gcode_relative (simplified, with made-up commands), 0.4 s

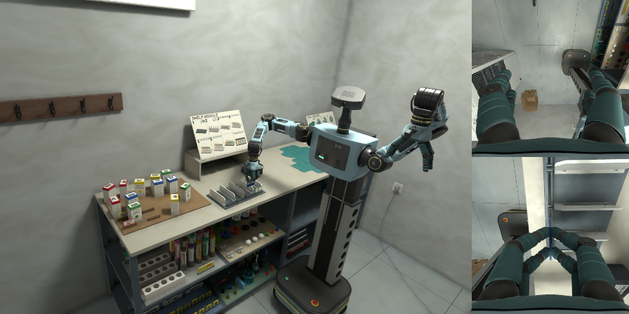R 349 -354 133, -1 -1 -100, 5 -100 1, 0, tips 19 -6 130, 19 6 130, -19 6 131, -19 -6 130. L 342 439 581, 0 0 -100, 0 -100 0, 112, tips 19 66 131, 19 -66 131, -19 -66 131, -19 66 131. Base. Camera 1420 785 969, -58 -71 -40, -79 61 6

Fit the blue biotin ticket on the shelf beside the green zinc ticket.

T1 G91 G1 X0.1 Y-0.1 Z-27.7 A0.3 B-0.2 C-0.4 S0.0
